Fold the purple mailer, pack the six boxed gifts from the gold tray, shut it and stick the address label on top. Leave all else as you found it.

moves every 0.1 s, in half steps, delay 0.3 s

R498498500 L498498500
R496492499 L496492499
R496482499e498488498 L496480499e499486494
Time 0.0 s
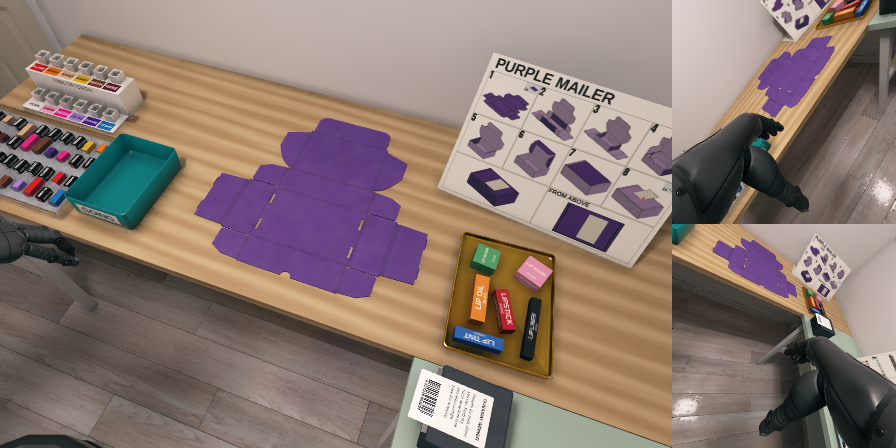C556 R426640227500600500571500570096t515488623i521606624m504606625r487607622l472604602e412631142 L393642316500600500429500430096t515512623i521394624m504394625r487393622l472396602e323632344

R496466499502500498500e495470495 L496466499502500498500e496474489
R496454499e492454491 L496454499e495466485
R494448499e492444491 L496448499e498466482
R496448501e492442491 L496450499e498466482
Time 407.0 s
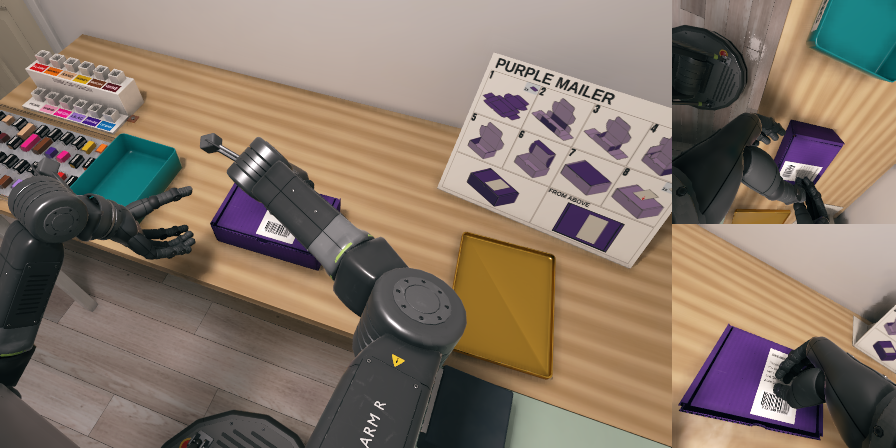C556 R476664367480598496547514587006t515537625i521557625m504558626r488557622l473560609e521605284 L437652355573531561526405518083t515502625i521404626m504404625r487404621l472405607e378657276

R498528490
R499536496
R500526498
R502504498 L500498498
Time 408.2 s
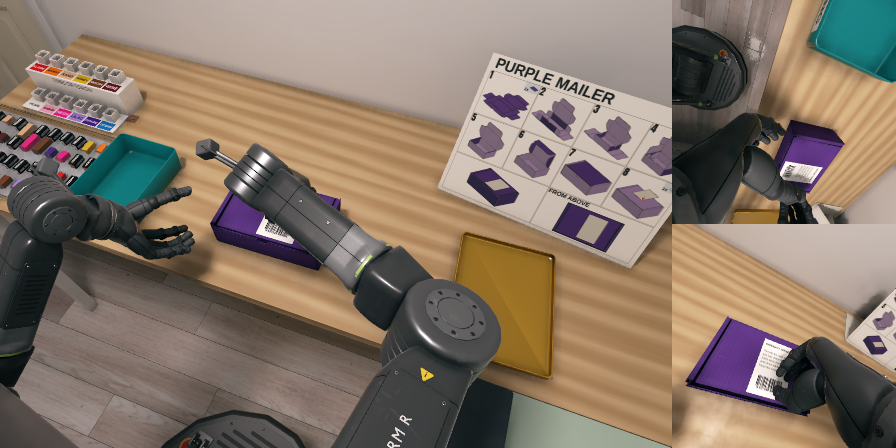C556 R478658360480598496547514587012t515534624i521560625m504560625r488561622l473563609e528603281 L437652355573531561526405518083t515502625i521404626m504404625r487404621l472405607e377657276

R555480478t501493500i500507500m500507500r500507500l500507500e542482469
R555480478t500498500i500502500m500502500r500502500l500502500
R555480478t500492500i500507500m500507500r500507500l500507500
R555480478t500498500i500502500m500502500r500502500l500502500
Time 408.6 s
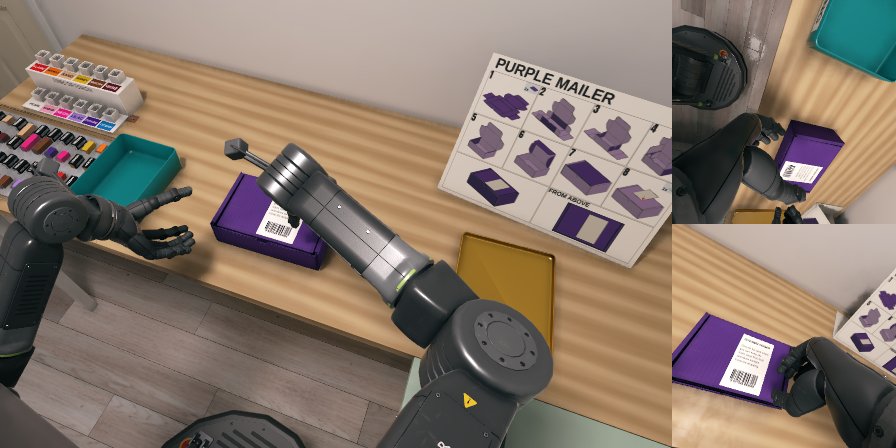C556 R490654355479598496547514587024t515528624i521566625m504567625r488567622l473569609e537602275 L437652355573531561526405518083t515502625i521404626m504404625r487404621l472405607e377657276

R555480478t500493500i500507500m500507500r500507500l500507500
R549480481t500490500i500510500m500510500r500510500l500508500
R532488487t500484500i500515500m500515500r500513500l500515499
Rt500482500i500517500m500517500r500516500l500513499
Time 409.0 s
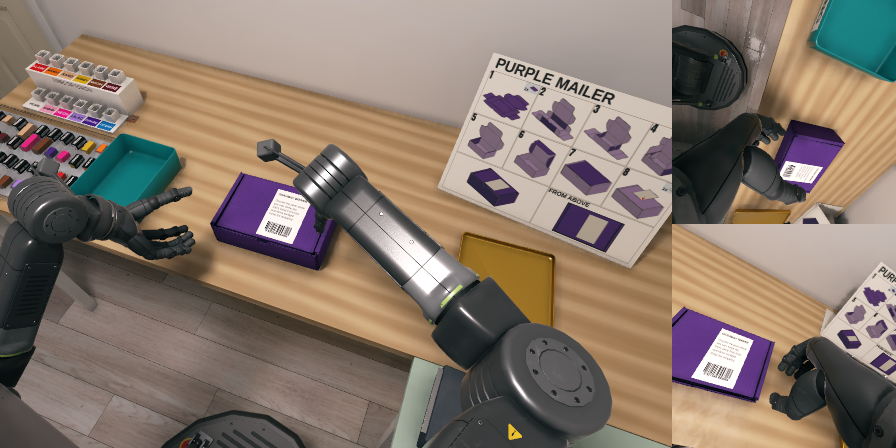C556 R502650351479598496547514587035t515522624i521571625m504572625r488572622l473574609e546598267 L437652355573531561526405518083t515502625i521404626m504404625r487404621l472405607e378657276

Rt500484500i500515500m500515500r500515500l500511498
R498498500
Rl499505498
hold
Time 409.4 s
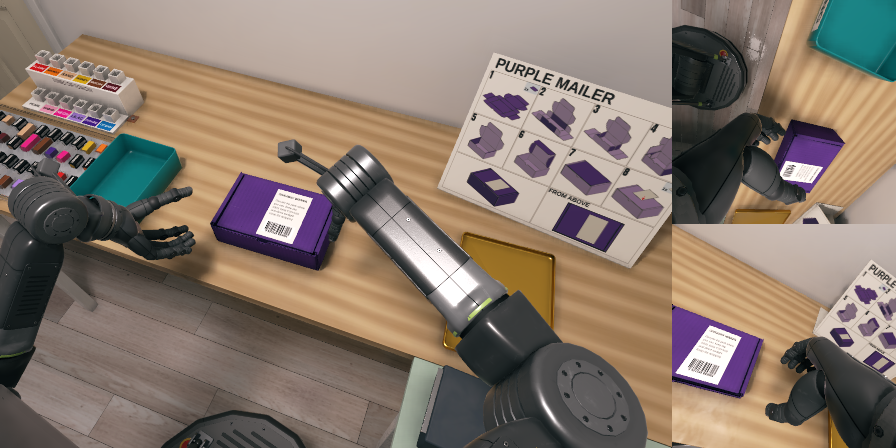C556 R508649349479598496547514587069t515505624i521589626m504589625r487589622l473590609e550597263 L437652355573531561526405518083t515502625i521404626m504404625r487404621l472405607e378657276

R502498500
Rl500502499
hold
R500498498
hold
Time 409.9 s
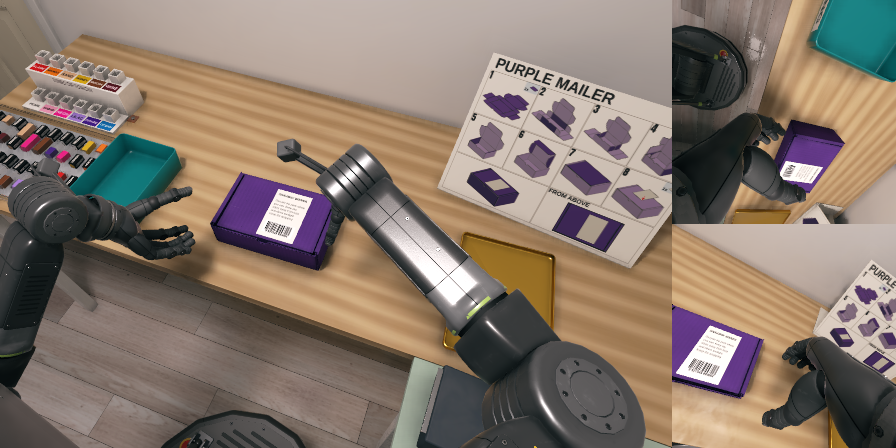C556 R508649349479598495547514587083t515497624i521595626m504596625r487596622l472595607e549597263 L437652355573531561526405518083t515502625i521404626m504404625r487404621l472405607e378657276

hold
hold
hold
hold
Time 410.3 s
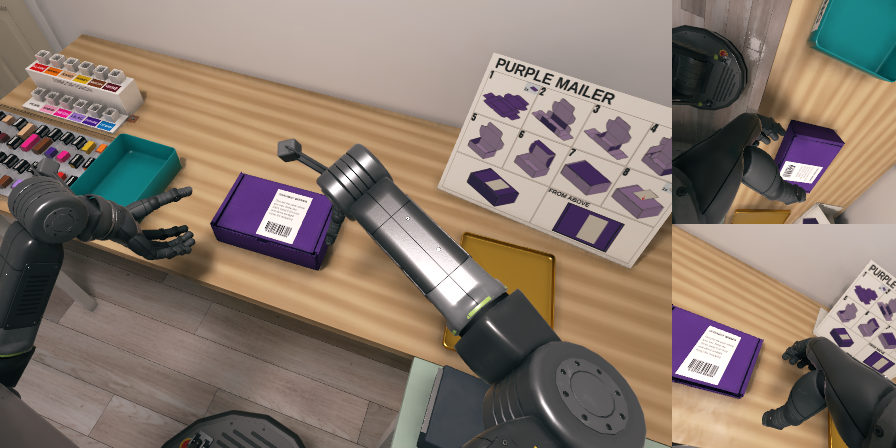C556 R508648349479598495547514587083t515497624i521595626m504596625r487596622l473595607e550597263 L437652355573531561526405518083t515502625i521404626m504404625r487404621l472405607e378657276

hold
hold
hold
hold
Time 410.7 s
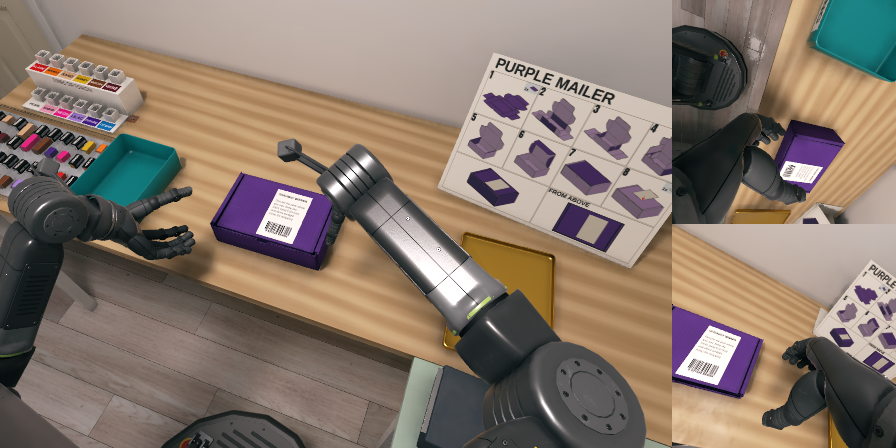C556 R508648349479598495547514587083t515497624i521595626m504596625r487596622l473595607e550597263 L437652355573531561526405518083t515502625i521404626m504404625r487404621l472405607e378657276

done
